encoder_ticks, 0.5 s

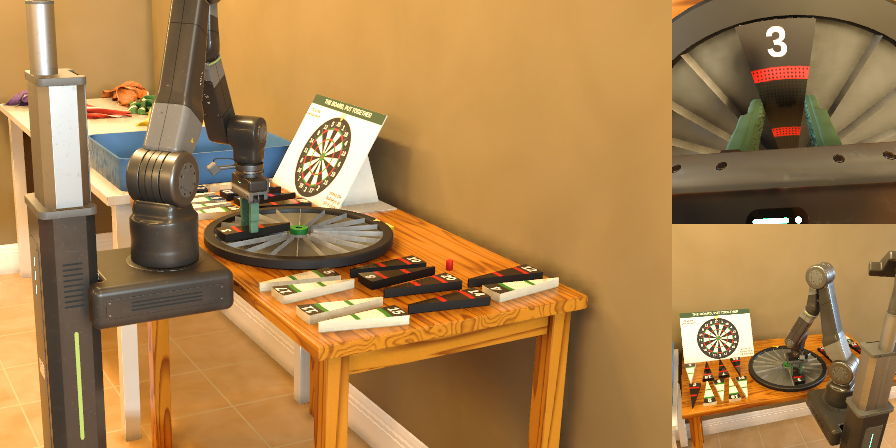R joints -41 29 125 0 26 -138, 313 135 57, 0 0 -100, 0 100 0, 40. Torso joints 446. Base. Camera -553 -1919 700, 45 85 -28, 88 -47 2
1578,2379,3470,2044,2341,476,40,446,0,0,2048

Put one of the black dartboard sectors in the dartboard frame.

1578,2409,3474,2044,2306,477,30,446,0,0,2048
